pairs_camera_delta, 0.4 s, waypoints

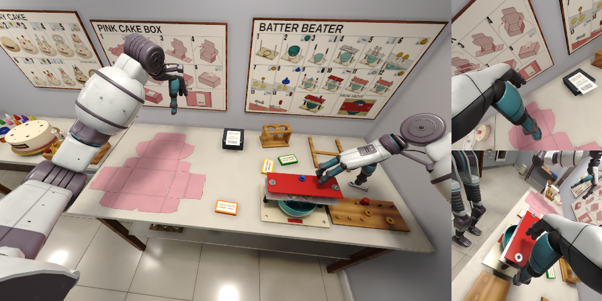R 410 104 626, 0 68 73, -99 -8 7, 109, tips 22 -6 153, 34 125 155, 9 122 155. L -199 -211 746, 0 68 73, -12 72 -68, 119, tips 21 13 152, 30 -130 154, 6 -130 154. Base. Camera 748, 0 -68 -73

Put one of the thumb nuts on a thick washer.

R: position x=+2 y=-31 z=-34 rotation rx=-0.3 ry=-0.1 rz=+0.0 grip=-32 thumb thumb_x=+0 thumb_y=+17 thumb_z=+0 index index_x=+0 index_y=-17 index_z=+0 middle middle_x=+0 middle_y=-18 middle_z=+0 | L: position x=+0 y=+0 z=+0 | base forward=+0 left=+0 turn_left=+0.0
